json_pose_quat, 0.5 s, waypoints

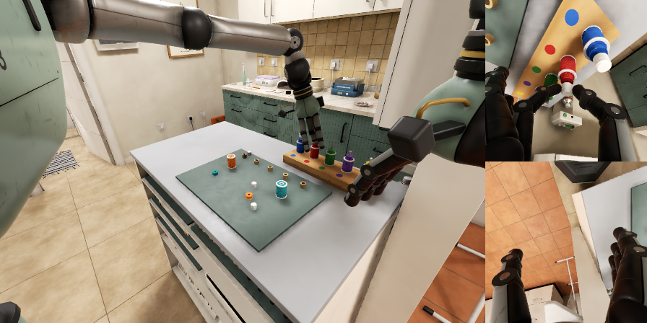R 446 -190 244, 0 0 -100, 0 100 0, 126, tips 0 -75 145, 23 74 147, 0 74 147, -23 74 147. L 732 267 113, 23 -26 -94, 71 71 -2, 14, tips 0 18 145, 23 -84 142, 0 -14 147, -23 -87 141. Base. Camera 211 -253 422, 36 79 -49, 90 -44 -5
{"right": {"position": [0.446, -0.190, 0.244], "rotation": [0.001, 0.000, -1.000, 0.000], "gripper": 0.126, "thumb": [0.000, -0.075, 0.145], "index": [0.023, 0.074, 0.147], "middle": [0.000, 0.074, 0.147], "ring": [-0.023, 0.074, 0.147]}, "left": {"position": [0.732, 0.267, 0.113], "rotation": [0.156, 0.375, 0.911, -0.076], "gripper": 0.014, "thumb": [0.000, 0.018, 0.145], "index": [0.023, -0.084, 0.142], "middle": [0.000, -0.014, 0.147], "ring": [-0.023, -0.087, 0.141]}, "base": [0.000, 0.000, 0.000]}

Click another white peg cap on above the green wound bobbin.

{"right": {"position": [0.446, -0.190, 0.245]}, "left": {"position": [0.730, 0.268, 0.129], "gripper": 0.027, "thumb": [0.000, 0.023, 0.145], "index": [0.023, -0.100, 0.131], "middle": [0.000, -0.022, 0.147], "ring": [-0.023, -0.101, 0.130]}}
